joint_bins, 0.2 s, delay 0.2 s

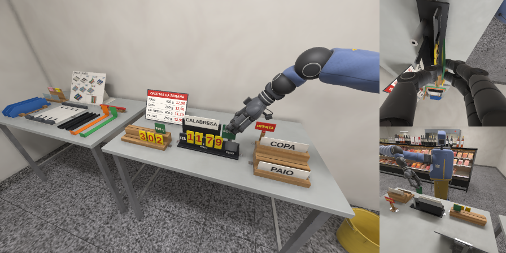R joints 116 58 -102 118 -55 20 -7, 727 -173 1052, 20 54 -82, -96 26 -7, 0, tips 0 -11 177, 15 11 178, -15 11 178. Torso joints 575. Base. Head 2 32. Camera 144 -4 1413, 85 3 -53, 4 -100 -1

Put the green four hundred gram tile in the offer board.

124 128 128 126 129 126 124 0 128 128 128 128 128 128 128 128 128 129 128 128 128 128 128
